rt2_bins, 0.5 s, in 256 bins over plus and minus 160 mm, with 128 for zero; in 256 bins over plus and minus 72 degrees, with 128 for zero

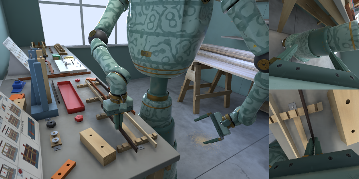R 356 35 843, 0 0 -100, 94 -35 0, 5. L -7 276 738, 30 -72 -62, -45 -68 58, 110. Base. Camera 768 444 1258, -72 -58 -39, -64 77 4

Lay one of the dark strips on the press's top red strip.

0 131 88 178 128 128 128 255 128 128 128 128 128 128 0 128 128 128
